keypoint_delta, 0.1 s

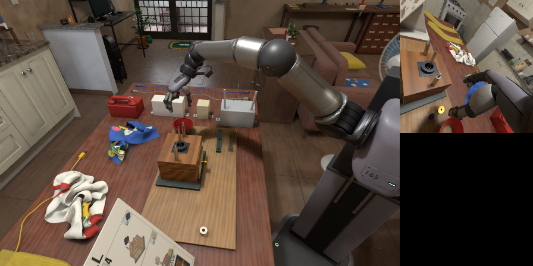R -79 426 657, 7 99 -15, -92 1 -40, 60, tips 12 3 105, 20 76 106, 6 76 106, -9 34 55. Base. Camera 1501, -1 65 76, 100 1 0

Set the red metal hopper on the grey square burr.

R503536537492502514489502522t500499500i500501500m500500500r500500499 B500500500
